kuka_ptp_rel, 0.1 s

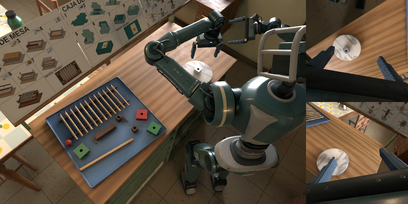R joints 74 41 -63 100 93 -47 -43, 547 -29 1112, 37 80 -48, 89 -15 43, 110. L joints 106 45 -83 114 -72 102 -108, 383 164 1113, 0 0 -100, 0 100 0, 110. Torso joints 410. Base. Camera -382 544 1916, 53 -10 -84, -11 -99 4

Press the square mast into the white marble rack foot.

R: PTP_REL {A1 -1.18, A2 -0.07, A3 1.32, A4 -0.61, A5 3.47, A6 -3.54, A7 0.36}
